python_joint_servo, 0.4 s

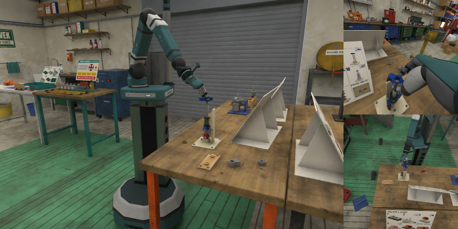R joints -59 18 124 -10 46, 309 491 250, -22 48 -85, 91 41 -1, 12, tips 16 27 124, 16 63 125, 6 45 63. Torso joints 686. Base. Camera 1447 654 471, -92 -28 -26, -29 96 -2
arm.servo_j([-1.038, 0.321, 2.170, -0.169, 0.802])
arm.gripper.move(0.012)
arm.move_thumb(0.016, 0.027, 0.124)
arm.move_index(0.016, 0.063, 0.125)
arm.move_middle(0.006, 0.045, 0.063)
torso.move(0.686)
base.move(0.000, 0.000, 0.000)

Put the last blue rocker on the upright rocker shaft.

arm.servo_j([-1.040, 0.389, 2.182, -0.251, 0.806])
arm.gripper.move(0.000)
arm.move_thumb(0.018, 0.045, 0.118)
arm.move_index(0.018, 0.045, 0.119)
arm.move_middle(0.006, 0.044, 0.064)
